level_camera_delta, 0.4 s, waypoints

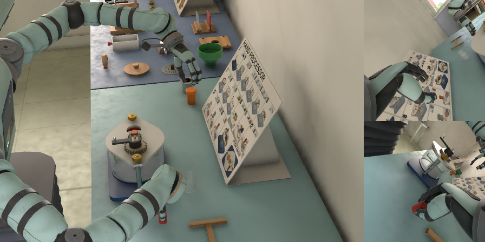R -92 1033 1143, 1 100 0, -15 0 99, 15, tips 13 25 104, 21 53 105, 6 54 105. L -11 877 1572, 17 97 -19, -65 26 72, 38, tips 13 -14 104, 20 -64 105, 5 -65 105. Base. Camera 1082, -2 55 84, 100 4 0

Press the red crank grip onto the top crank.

R490395515500500500486t501514495i498493498m499493497 L500500500500500500499t501500500i500500500 B500500500
